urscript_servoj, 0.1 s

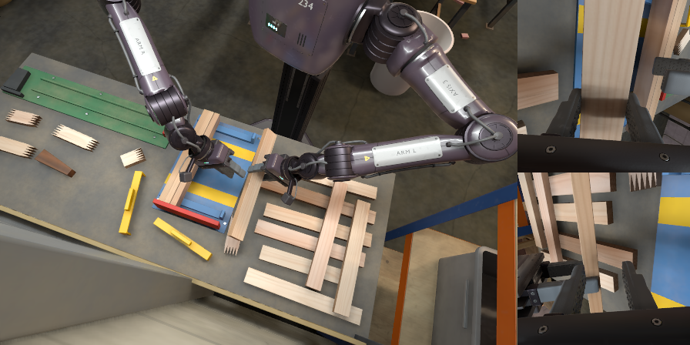R joints 89 27 -108 92 -39 26 -36, 452 67 159, -22 63 -74, 24 -70 -67, 38. L joints 82 71 -111 124 -29 0 -28, 403 114 128, 20 -63 -75, 23 -71 66, 44. Torso joints 798. Base. Camera 699 261 933, -35 -17 -92, -57 82 6
servoj([1.5601, 0.4630, -1.8870, 1.6045, -0.6746, 0.4604, -0.6262]) # right
rq_move(166) # right
servoj([1.4250, 1.2394, -1.9330, 2.1687, -0.5093, 0.0017, -0.4935]) # left
rq_move(152) # left
set_torso([0.798])
set_base([0.000, 0.000, 0.0000])

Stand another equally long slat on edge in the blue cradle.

servoj([1.5100, 0.4414, -1.8735, 1.5766, -0.6301, 0.4616, -0.6352]) # right
servoj([1.3863, 1.2353, -1.9345, 2.1800, -0.4338, -0.0113, -0.5069]) # left
rq_move(175) # left
